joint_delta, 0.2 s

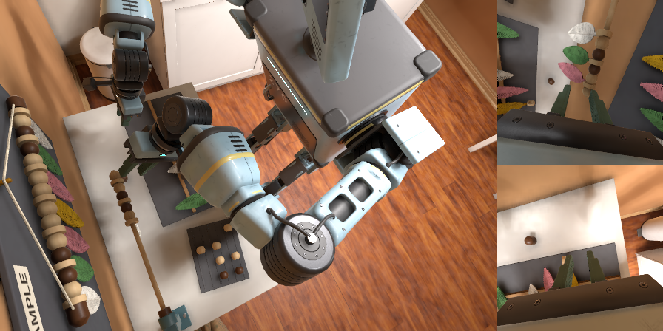R joints 133 45 -124 117 -102 62 -100, 492 -223 99, 26 -1 -97, -10 -99 -2, 26. L joints 128 15 -97 105 -115 81 -2, 535 -9 236, 61 -6 -79, 79 -8 61, 36. Torso joints 436. Base. Camera 549 265 919, -34 -22 -92, -84 51 19

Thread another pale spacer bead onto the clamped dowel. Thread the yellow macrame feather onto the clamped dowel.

R460439518444545499498500 L498545513580552529512500 B500500500
